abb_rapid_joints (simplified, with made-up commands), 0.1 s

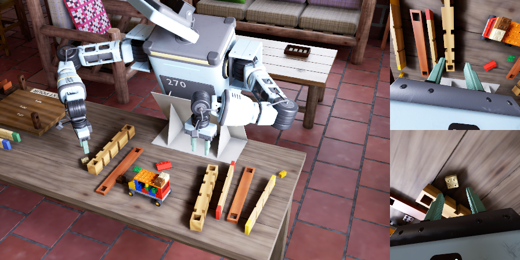R joints 108 64 -104 108 82 -74 -95, 451 -352 85, 0 -1 -100, -63 -78 1, 50. L joints 104 47 -72 114 89 -102 63, 448 209 234, 1 -1 -100, -6 -100 1, 43. Torso joints 444. Base. Camera 1618 722 1244, -74 -34 -58, -40 92 -2
T_ROB_R: MoveAbsJ [108.5,63.9,-104.2,108.2,82.1,-74.3,-95.4], v10, fine, tool0;
T_ROB_R: g_MoveTo 49.6;
T_ROB_L: MoveAbsJ [103.8,46.8,-72.2,114.4,89.2,-102.1,63.1], v10, fine, tool0;
T_ROB_L: g_MoveTo 42.5;
Set_torso [444.5];
Set_base [0.0,0.0,0.0];

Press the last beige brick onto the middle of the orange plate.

T_ROB_R: MoveAbsJ [106.0,62.1,-105.0,105.2,80.5,-71.3,-95.9], v200, fine, tool0;
T_ROB_L: MoveAbsJ [106.3,55.0,-70.3,118.8,94.4,-104.1,60.2], v400, fine, tool0;
Set_base [-0.2,0.1,0.0];
